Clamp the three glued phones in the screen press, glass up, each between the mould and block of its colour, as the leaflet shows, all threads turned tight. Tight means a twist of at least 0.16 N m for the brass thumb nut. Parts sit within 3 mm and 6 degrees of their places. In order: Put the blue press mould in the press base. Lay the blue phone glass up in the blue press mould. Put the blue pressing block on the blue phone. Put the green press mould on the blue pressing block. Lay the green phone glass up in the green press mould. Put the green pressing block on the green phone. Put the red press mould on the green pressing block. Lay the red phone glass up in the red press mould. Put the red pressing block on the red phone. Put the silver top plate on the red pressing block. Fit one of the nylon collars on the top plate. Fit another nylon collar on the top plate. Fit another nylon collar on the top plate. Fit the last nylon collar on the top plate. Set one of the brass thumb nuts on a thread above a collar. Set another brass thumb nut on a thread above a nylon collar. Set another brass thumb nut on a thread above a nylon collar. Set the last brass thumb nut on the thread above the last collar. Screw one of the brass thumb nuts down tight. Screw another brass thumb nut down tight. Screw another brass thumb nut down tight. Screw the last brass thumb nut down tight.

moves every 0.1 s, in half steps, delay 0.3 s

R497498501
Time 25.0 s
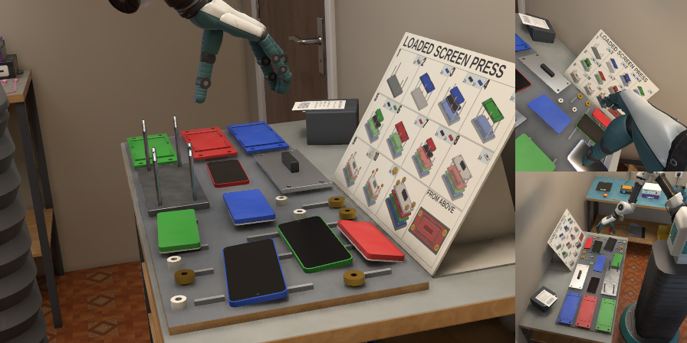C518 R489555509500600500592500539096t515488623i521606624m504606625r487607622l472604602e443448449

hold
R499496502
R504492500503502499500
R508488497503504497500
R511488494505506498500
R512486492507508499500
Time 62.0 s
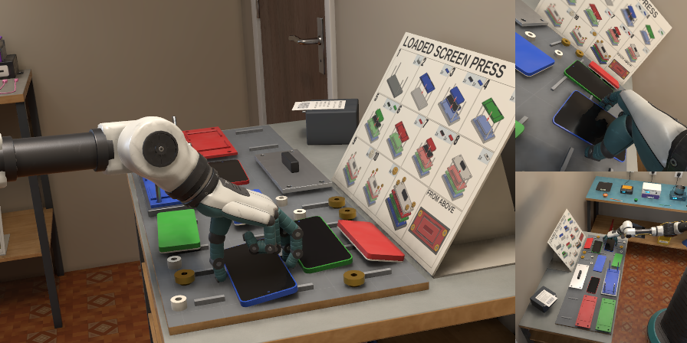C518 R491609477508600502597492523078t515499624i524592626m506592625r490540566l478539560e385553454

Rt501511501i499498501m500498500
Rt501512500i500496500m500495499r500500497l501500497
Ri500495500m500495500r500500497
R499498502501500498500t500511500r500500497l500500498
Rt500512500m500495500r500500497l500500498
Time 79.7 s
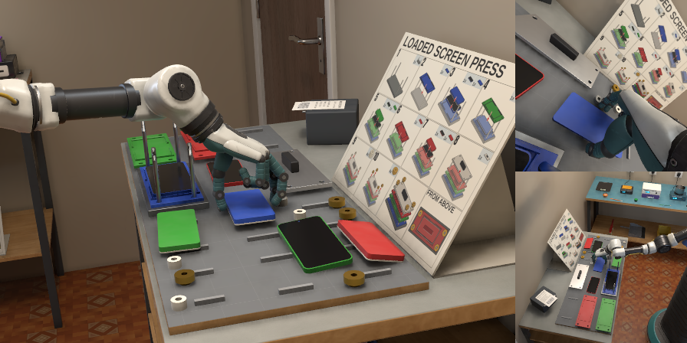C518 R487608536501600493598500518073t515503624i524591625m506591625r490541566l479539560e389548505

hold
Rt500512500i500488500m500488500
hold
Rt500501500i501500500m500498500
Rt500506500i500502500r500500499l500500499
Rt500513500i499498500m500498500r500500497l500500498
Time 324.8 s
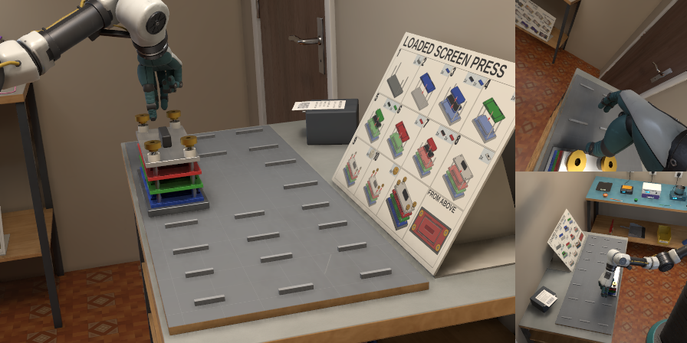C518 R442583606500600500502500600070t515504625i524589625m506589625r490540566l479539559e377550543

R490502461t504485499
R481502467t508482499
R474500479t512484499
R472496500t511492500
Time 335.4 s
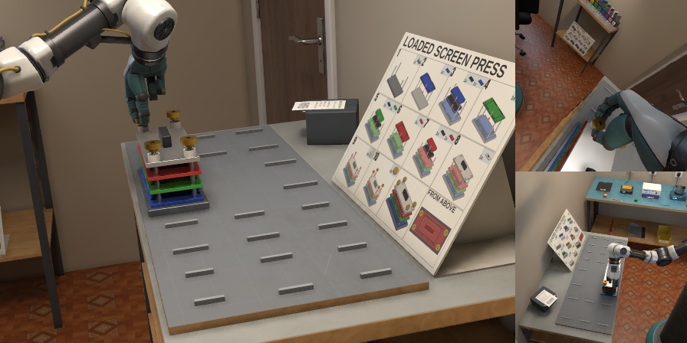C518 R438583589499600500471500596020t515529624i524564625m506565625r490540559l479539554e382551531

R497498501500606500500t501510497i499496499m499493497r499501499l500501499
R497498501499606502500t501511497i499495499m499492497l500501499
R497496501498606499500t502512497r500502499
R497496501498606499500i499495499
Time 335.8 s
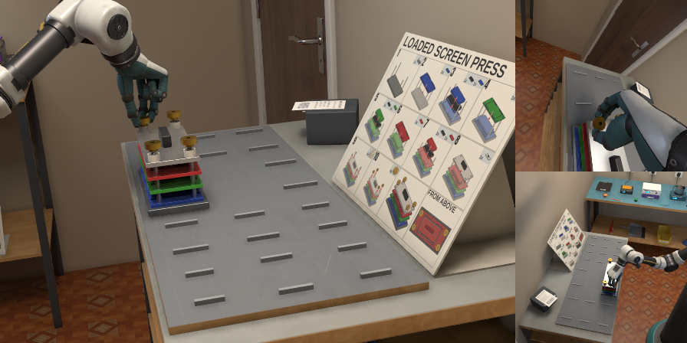C518 R437583589500600501545499589020t515530624i524564625m507566625r491541557l479540552e369564526

R496498499498606499500t501512497l500501500
R496498499497606501500r499501500
R497498501497606501500t501510498m500493498
R497498501497606501500t500509498
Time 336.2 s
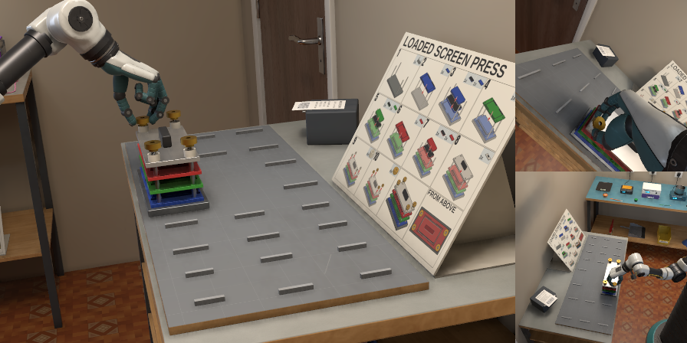C518 R437583590500600501595500533020t515530624i523564625m506565625r490543556l478541551e355568539

R496498500498606499500i499496499m500494498
R496498500498604499500t500507498m500495499
R497498501499602502500t500506498i500497499m500496499
R496498499499594502500t500505499
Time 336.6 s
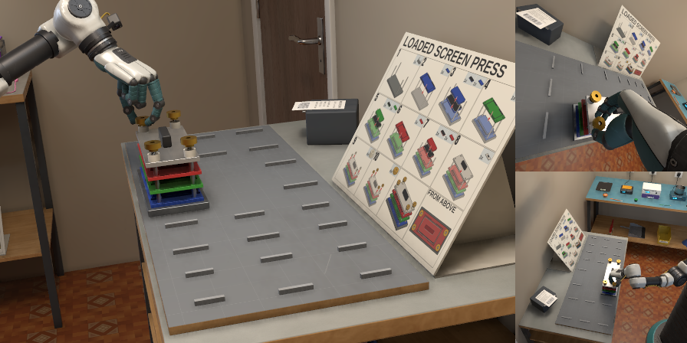C518 R438583590500600501590501457020t515530624i523564625m506565625r490543556l478542551e353561553

R496498499500576500500t500504499i500497499l501499500
R496498500500562500500t501505499
R497498501500554500500t501505499i499498500
R496496500500542500500r500499501l500500501
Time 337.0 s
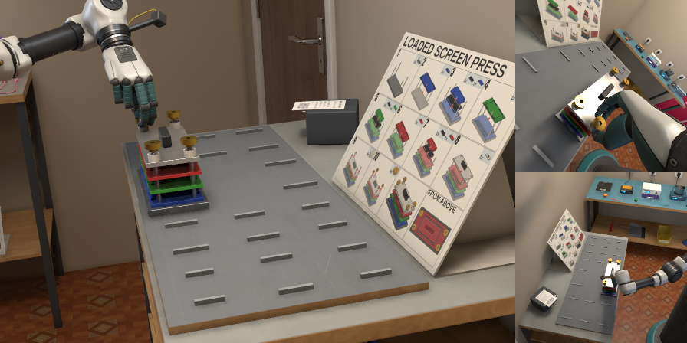C518 R438583590500600500541500409021t515529624i524564625m507565626r490543556l478542551e363546562

R494496500502520501500t502506498m499495498
Ri499497499m499494498
R496498500t502506499r500501499l500500499
Rt502507499i499496499
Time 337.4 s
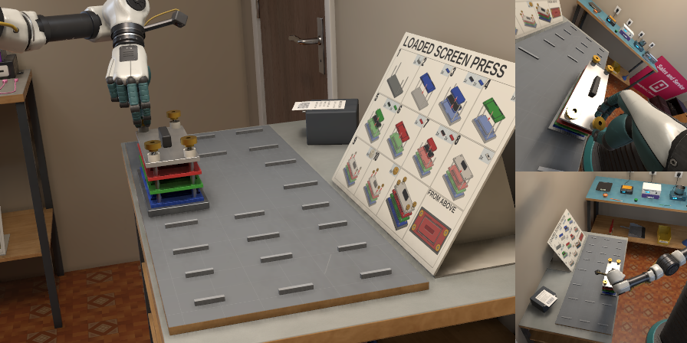C518 R438583590500600499507499400021t514529624i524564625m507566626r490542557l478541552e371530567

Rt503510498i499495499m500494498
Rt501505499i500498499m500497499
R496498500500500500500t500499500i500500499m500499500r500499501l500500501
Rt500497500i500502500m500502500
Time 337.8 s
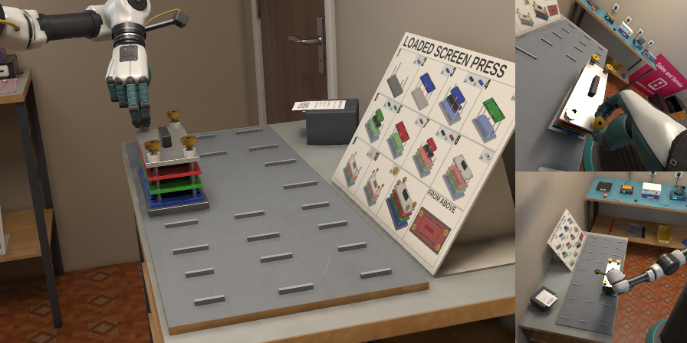C518 R438583590500600500507500400020t514529624i524564625m506565625r490543556l478541551e372529567

Rt500496500i499504501m500504500
hold
Ri500502500
hold
hold
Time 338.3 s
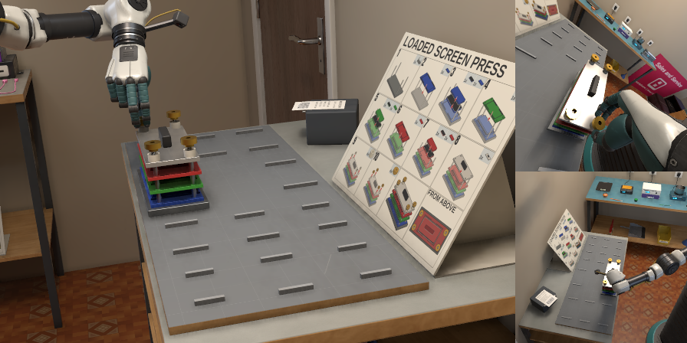C518 R438583590500600499507499400026t514527624i524567625m506568626r490542557l477541552e372528568

Rt500499500i500501500m500501500r500499502l501500501
Rr500497504l501498505
R496496499500488500500t501499500i500501500r500499506l501499503
R496496499500466500500t501499500
R496496500500452500500r500501503l501499503
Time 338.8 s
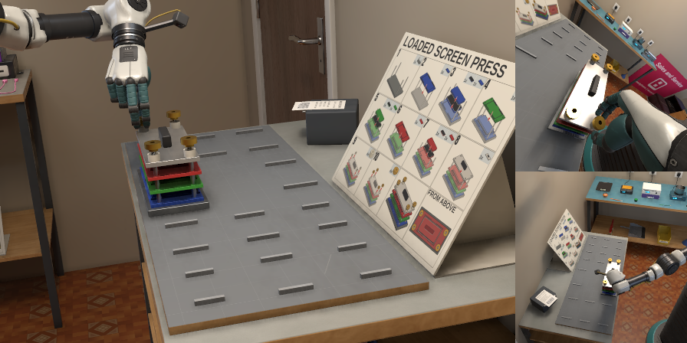C518 R438584590500600500507500400030t514525624i524569625m506570626r490541558l478541553e372528567

R496496500501448498500r500500502
R496496500501434498500r500500502
R496498499500416500500l500500502
R496496499500404500500r500500501
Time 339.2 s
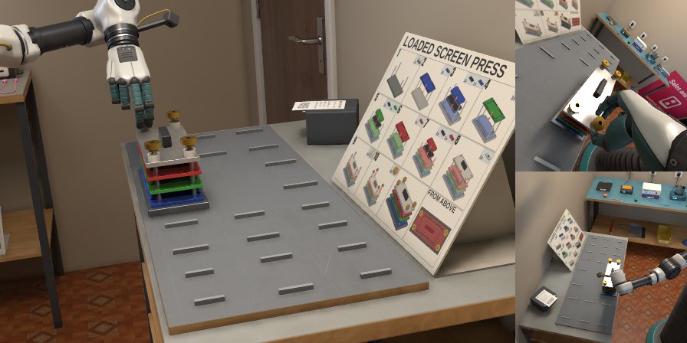C518 R438583590500600500532500405032t515524624i524570625m506571626r490541564l479539557e368538565

R496496499500398500500
R496496499501394498500
R496496499499394497500
R496496499499394497500
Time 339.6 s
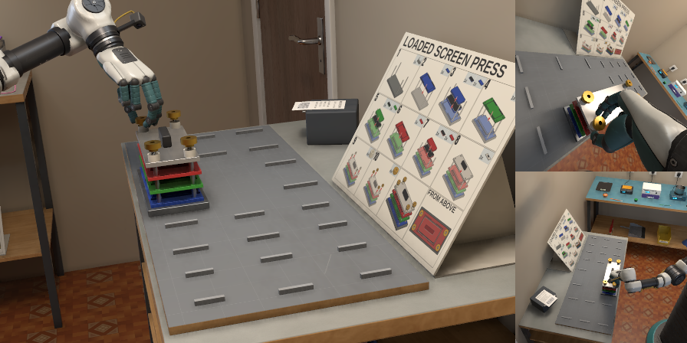C518 R437583590499600500581501441032t515524624i524570625m506571626r490540566l479539559e357554558

R498496499500394500500
R498496499500394500500
R498496499500394500500
R498496499500394500500
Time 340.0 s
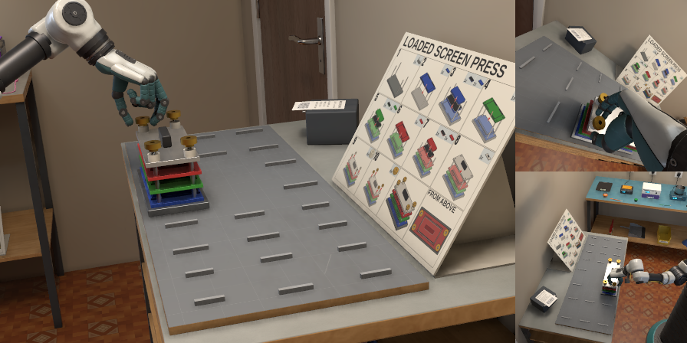C518 R437584590500600500599500515032t515524624i524570625m506571626r490540566l478539560e352565546

R498496499502396501500
R498496499501396503500
R498496499499396502500
R498494499499394502500
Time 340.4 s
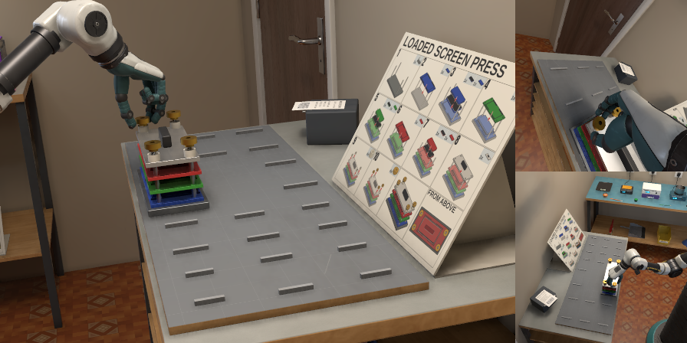C518 R438584589501600499560500580032t515524624i524570625m506571626r490540566l479539560e361567532

R498494499501394503500
R498494499501416503500
R498494499502458501500
hold
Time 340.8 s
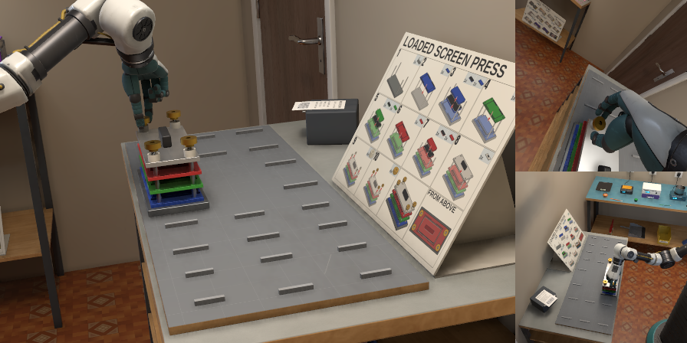C518 R438584589500600499488501599032t515524624i524570625m506571626r490540566l478539560e376558527

R496496499500500500500
R496496499
Rt500504500i500495500m500494499
hold
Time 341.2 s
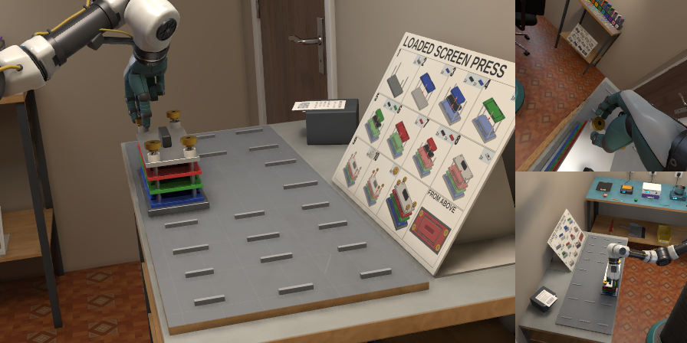C518 R438583589500600500461500592032t515524624i524570625m506571626r490540566l478539560e382551532

Rt500504500i500496500m500495500
Rt500501500i500499500m500499500
Rt500506499i499497499m500498499r500500499l500500499
Rt501511497i499495499m500495498r500500497l501500497
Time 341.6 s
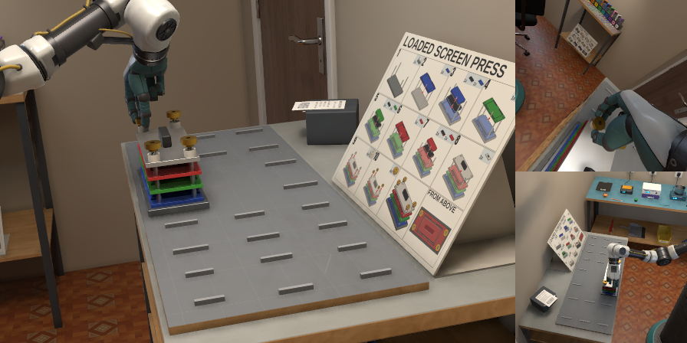C518 R438583589500600500461500592024t515527624i524566625m506566625r490540566l478539560e382550532

Rt501513496i499494498
Rt501513497i499493499m500493498r500500497l501501497
Ri499493498r500500497
Rl500500498
R497496501500522500500t500511497i499494498r500500497l500500498
R497496501498560499500t500509497i499496499m500495498l500500498
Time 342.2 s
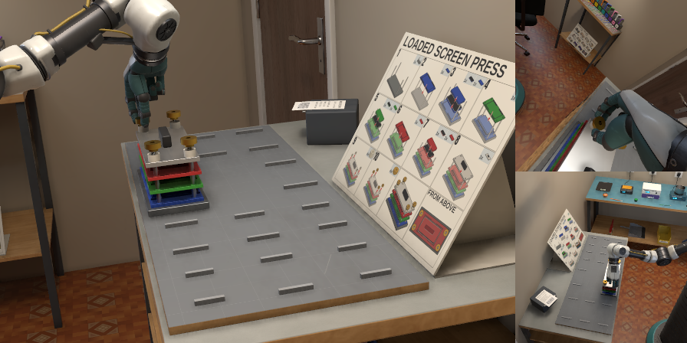C518 R438583589500600500461500592020t515529624i524564625m506565625r490540563l479539556e382550532

R496496499498588499500t500508498i500497499m500496498r500501497l500501498
R496496499501598498500t502507499i500498500m499496499l500501498
R498496499501598498500t504506499m499494498r500501498
R497498501500600500500m499493497r500501498l500501499
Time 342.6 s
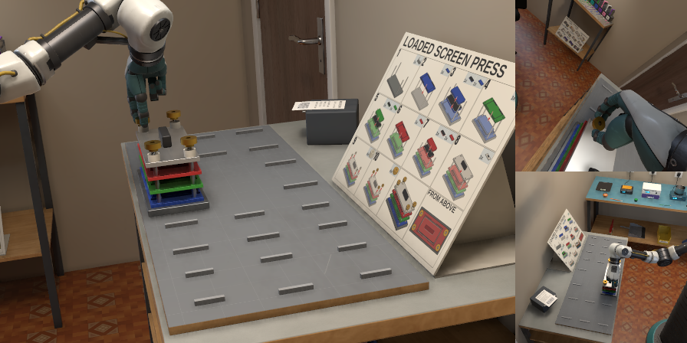C518 R438583589499600500479500598020t514529624i524563625m507565625r490540559l479540554e379555529

R497498501500600500500t505505499m500496499
R493498501500600500500t506503499i499497499m500498499r500501500
R492498503500600500500i499497499m500499500r500500502l501500501
R496498500497600501500t503502500i499498499l501499502
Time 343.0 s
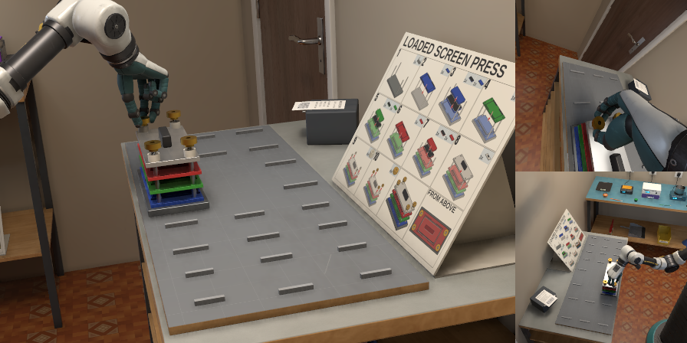C518 R438583589500600500549500587020t512529624i525564626m506565625r490542557l478541552e366565528

R497498501497600501500t503505499i499496499m500496499r500500502
R497498501497600501500t502510498i498495499m500494498r499500500
R496498499498578499500t501510497m500493497r499501499l500501499
R496498499496538499500t501509498i499496499r500501498
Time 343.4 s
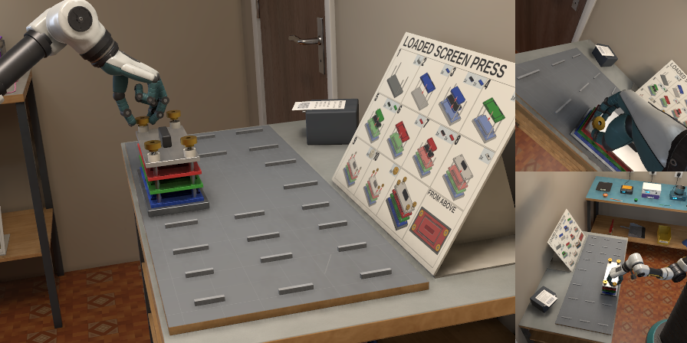C518 R437583590500600501595500532022t516528624i524564625m506565625r490542558l479541552e354567541

R495496496498512499500t503507499i499497499r500501498l500501498
R495496496m500494498
Rt504506499i499498499m500495498
Rt502503499i499499499m500497499
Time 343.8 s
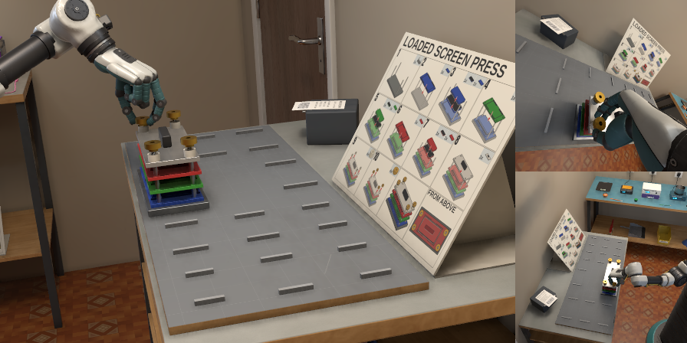C518 R438583590500600500598500480020t514530624i524563625m506566625r490543558l478542552e352563550

Rt499500500i500499500m500499500l500500501
Rt500498500i500501500m500502500
R496498499t500496500i500503500m500504500
Rt500496500i500503500m500505500
Rm500503500
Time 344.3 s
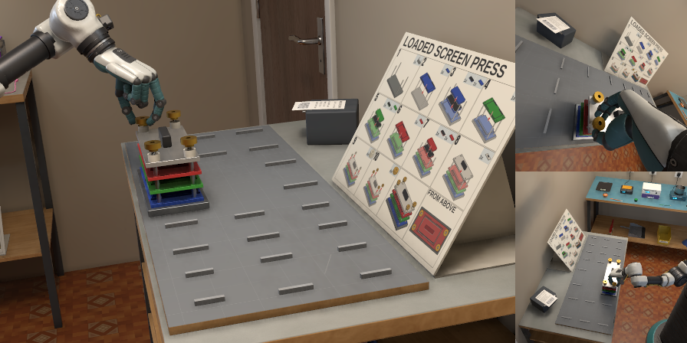C518 R437583590500600500598500479022t514529624i525565625m506566626r490543556l478542551e352563551

Ri500502500m500501500r500499502l500499501
Rt501499500i499502500r500498504l501498503
Rt501499500r500499503l501498505
Rm500499500r500497504
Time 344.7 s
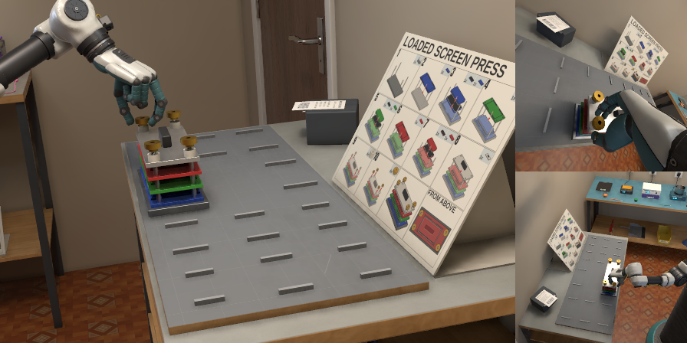C518 R437583590500600500598500479030t514525624i525568625m507571626r490543557l478542552e352563551

R497496501r500498504l500500503
R499496504l500500502
Rr500500502l500500502
hold
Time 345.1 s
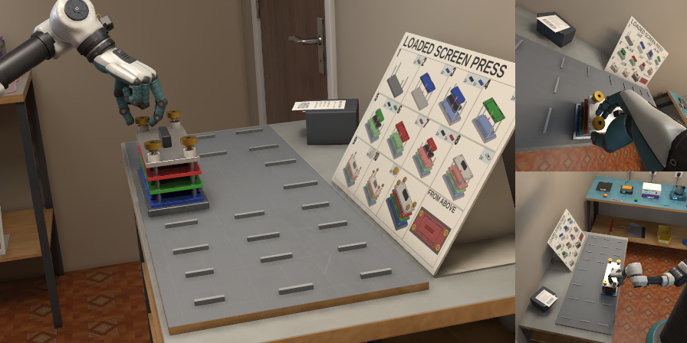C518 R437583590500600500598500479032t515524624i524570625m507571626r490540562l478540557e352563551

Rr500501501
Rr500501501
Rr500501501l501499501
Rt500504500i500495500m500494500
Rr500500501
Rt500504500i500494500m500494500
Rt500504500i500494500m500500499
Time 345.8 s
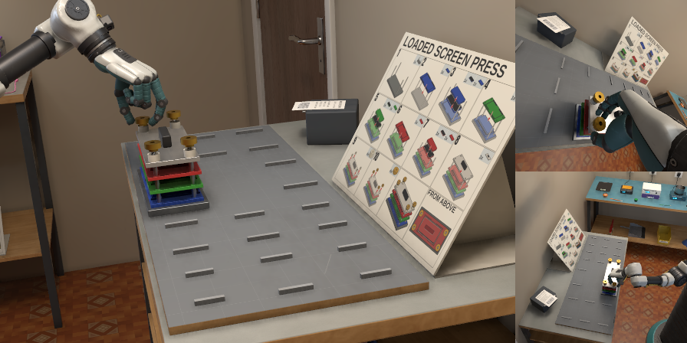C518 R438583590500600500598500479031t515524624i524570625m507570626r490540565l478539559e352562551

Rt500499500i500499500m500498499
Rt501511497i499494498m499492497r500500499l500501498
Rt502522493i498489496m499487495r500500497l501500497
Rt503524492i498487496m499486495l501500497
Rt503521493i498489496m500488495r500500497l501500497
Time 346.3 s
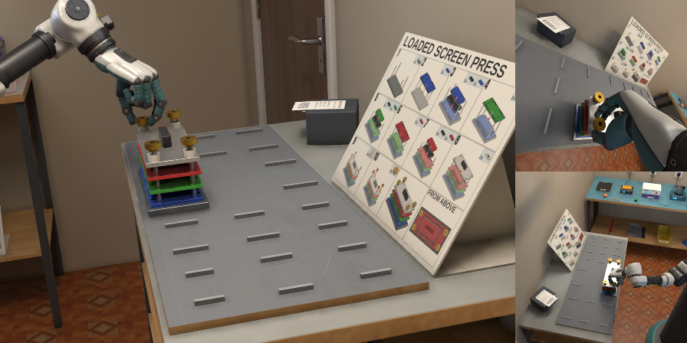C518 R438583590500600500598500479023t515527624i524564626m507567626r490540566l479539560e352562551

Rt503521493r500500497
Rt504524491i498488495m500486494r500500497l500500498
Rt504527489i498486495m499485493r500500497l500500498
Rt503521493i498489497m500488496r500500497l500500498
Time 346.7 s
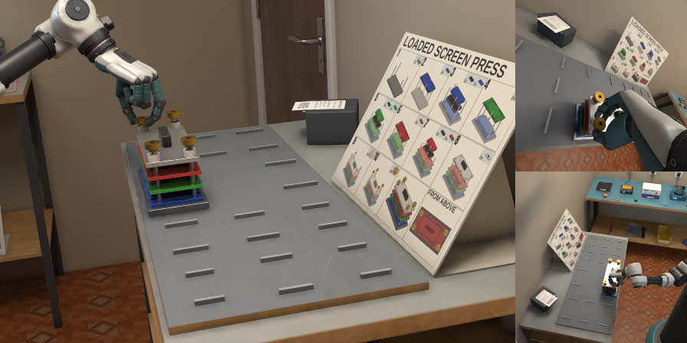C518 R438583590500600500598500479019t514530624i524563625m506565625r490540563l479539556e352562551

Rt503524491i497488496m500486494l500501498
R497496501500512500500t504526489i497486495m500485493r500501498l500501498
R497496501500534500500t504525490i498487495m499485493
R497496501500550500500t504522492i498488496m499487495l500501499
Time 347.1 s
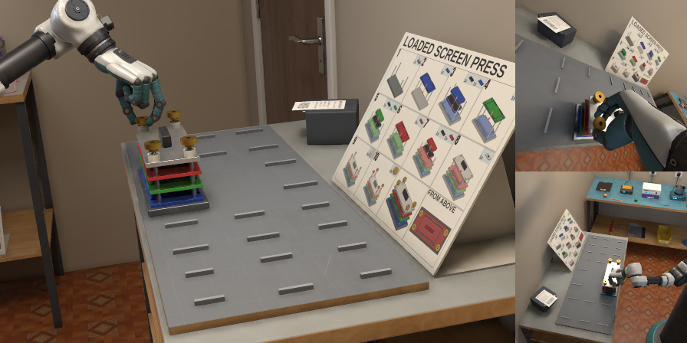C518 R438583590500600500598500479019t514530624i524563625m506565625r490540559l479539554e352562551

R498496499500556500500t506525491i497487496m499485494r499501499l500501499
R496496499500546500500t509529489i497486495m499484493
R496496499498524499500t510530488m499483493r500501499l500501499
Rt509529488r500502499
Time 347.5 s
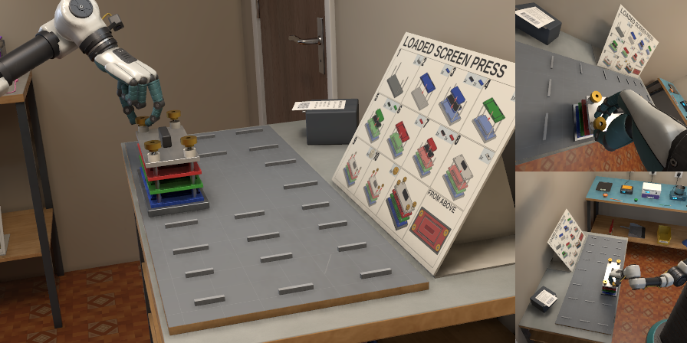C518 R438583590500600500591500459019t511530623i524562625m506565625r491540557l479541552e354560554

Rt506526489i498488495
Rt505525490i498489496
R495496496500518500500t505524491m500483493
R495496496502546501500m500484493
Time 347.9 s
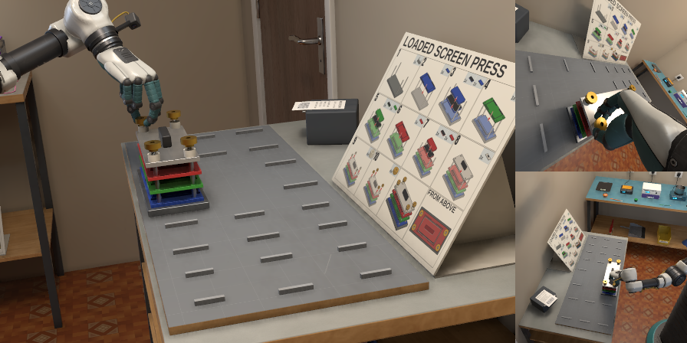C518 R438583591500600500581499441017t514532623i524561625m505565626r490542556l478542551e356556557

R495496496499552502500t505523491i498490496
R495496496499530502500t505522492
Ri498492497
R493496495500502500500t507522492
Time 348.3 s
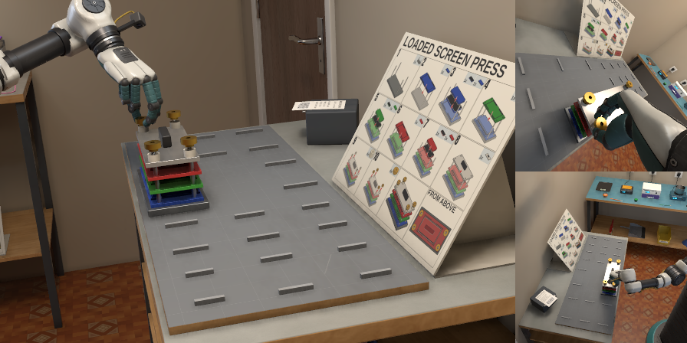C518 R438583591501600501572500430017t514532623i524561625m506566626r490543556l478542551e358553559

R493496495
R493496495500518500500
R495496496499548502500
R495496496499552502500
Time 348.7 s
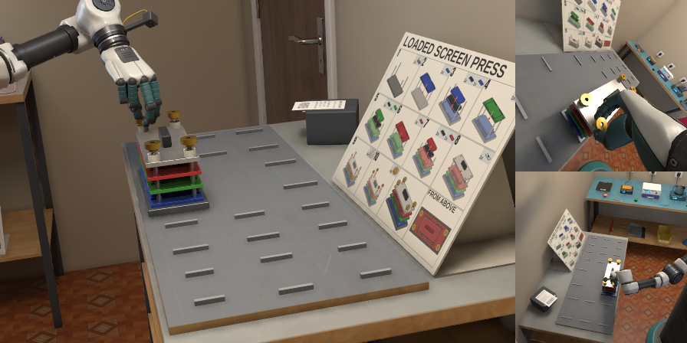C518 R439583591500600500562500422017t513531623i524560624m506566626r490543556l478542551e360550561

R493496495500530500500
Rt510522492
hold
R491496496499502502500
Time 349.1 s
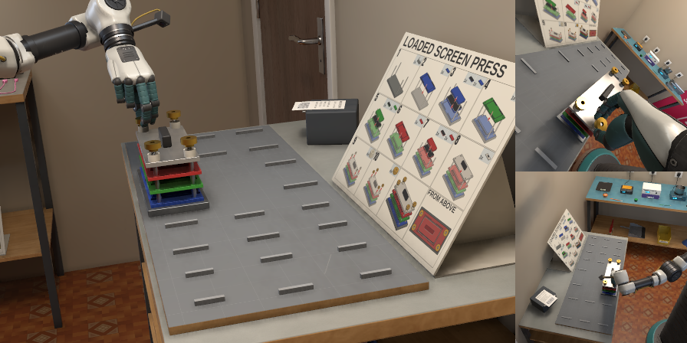C518 R439583591500600500542500409017t511531623i524559624m506566626r490543556l478542551e365543564

hold
hold
R493496497501526503500
R493498497501550503500t510523492i498494498
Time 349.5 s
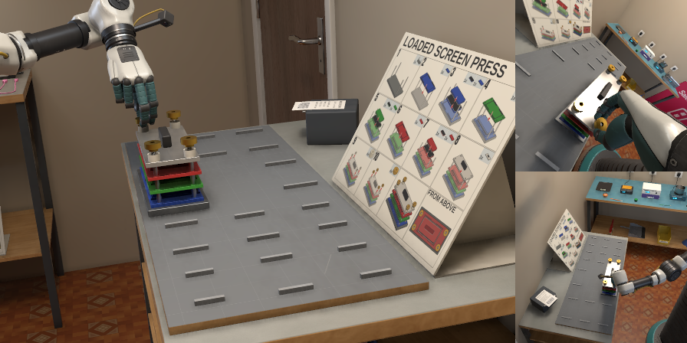C518 R439583590501600500538500408017t512531624i524559624m506566626r490543556l478542551e365542564

R493496497499548502500
R491496496499526502500
Rt502520492i499494498m499479491
Rt499518493i499495499
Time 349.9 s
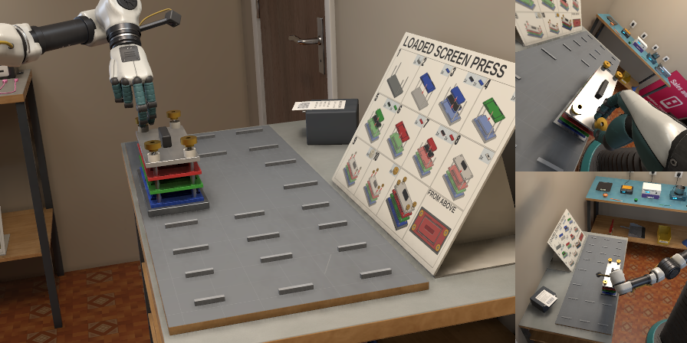C518 R439583590500600500522500402017t512531623i524558624m507567626r490543556l478542551e369535566

R484496502502502501500t494511496i500495499m499485495
Rt493509497i500496499m498487496
Rt493506498i500499499m498489496
Rt494504499i500500499m498490496l500500501
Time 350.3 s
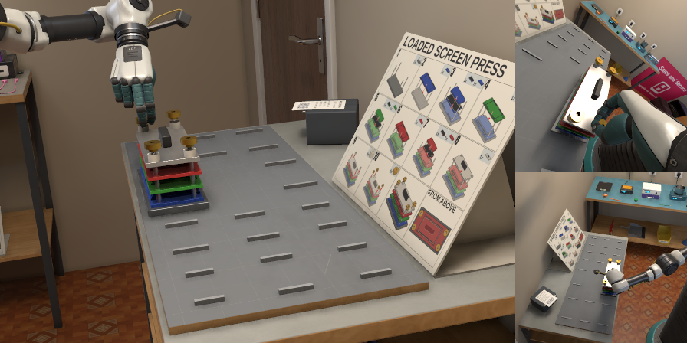C518 R440583589501600500511500401002t524542621i522554623m508563625r490543556l478542551e372530567

Rt492496501i500506501m499496497r500499502
Rt491487502i501513502m499503498r500498507l501499504
Rt491483502i501514502m499506499r500497507l501496506
Rt490482502m499506499r500499507l501498507
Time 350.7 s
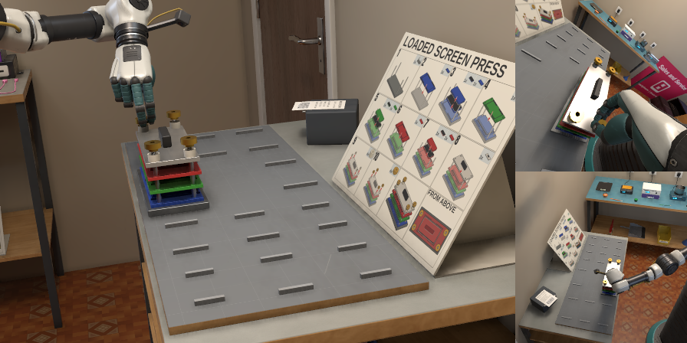C518 R440583589501600500510500400003t524541622i523554623m508564626r490543556l478542551e372529567

Rt490487501m499504500l500499504
Rt498496500m500501500r500500502
Rt501501500i500501500r500500501l500500501
hold
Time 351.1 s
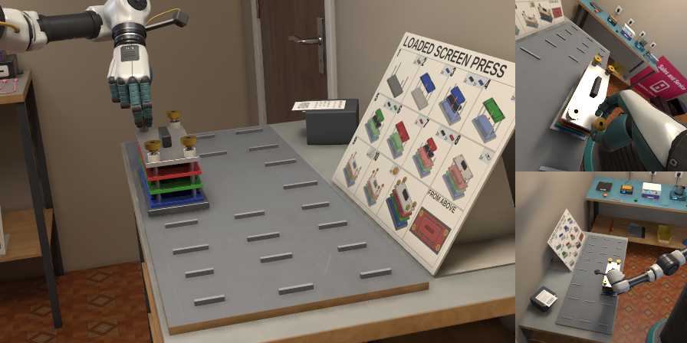C518 R438583590500600500510500400029t516525624i524569625m507570625r490540564l479539557e371530567

hold
R494496500500488500500
R493496501500468500500t500501500
R492498499500452500500
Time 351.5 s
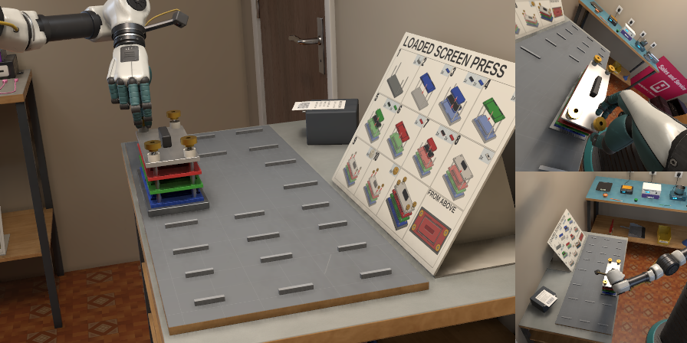C518 R438584590500600500510500401034t514522624i524570625m506571625r490540566l478539559e372529567

R493496497500446500500
R493496497498440499500
R496496500499422497500
R496498500501404498500
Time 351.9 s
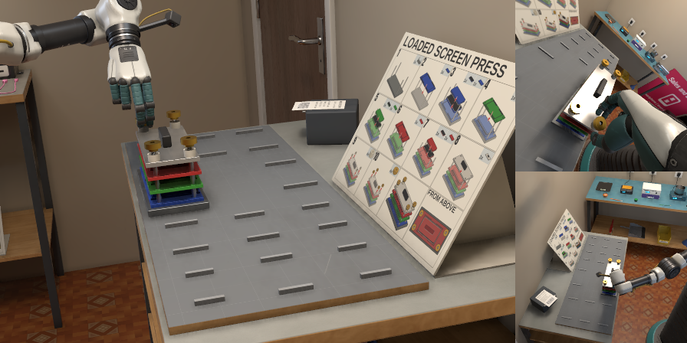C518 R438583590500600500530501405033t515523624i524570625m507571625r490540566l478539559e367539565

R496498500500394500500
R497496501500396500500
R499494502499432497500
hold
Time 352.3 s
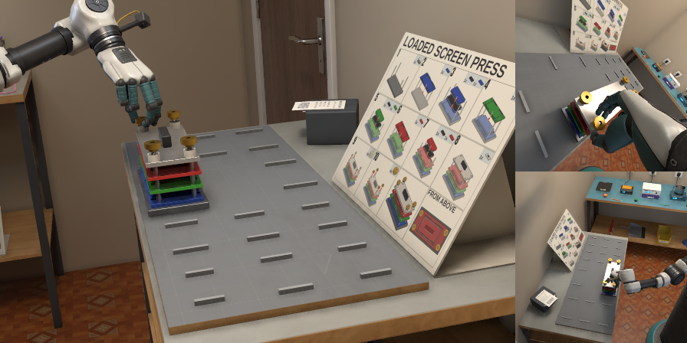C518 R437584590500600500576500435032t515523624i524570625m507571625r490540566l478539559e357555558

R497496503500496500500
hold
hold
Rt500505500i500495500m500495500
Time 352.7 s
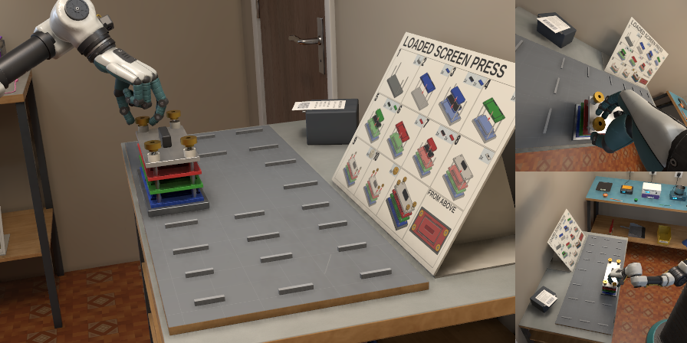C518 R438583590500600500598500479032t515523624i524570625m507571625r490540566l478539559e352562551

Rt500502500i500499500m500499500
Rt501513497i499494498m500494498r500500498l501500499
Rt500503500i500495500m500496500r499500500l501500500
Rt500498501i500497501m500499501r500500501
